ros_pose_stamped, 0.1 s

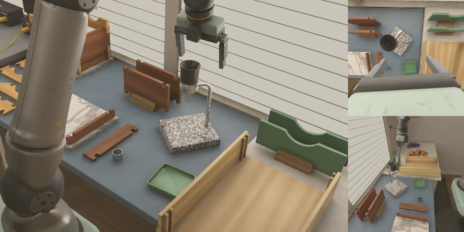R 564 -31 1090, 21 1 -98, 10 -99 1, 110. Camera -256 -542 1583, 66 48 -58, 60 -80 4
pose: {position: {x: 0.5643, y: -0.0311, z: 1.0895}, orientation: {x: -0.993, y: -0.052, z: -0.105, w: 0.001}}
gripper: {position: 0.1100}

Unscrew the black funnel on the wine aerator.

pose: {position: {x: 0.5735, y: -0.0186, z: 1.0876}, orientation: {x: -0.995, y: -0.044, z: -0.087, w: 0.001}}
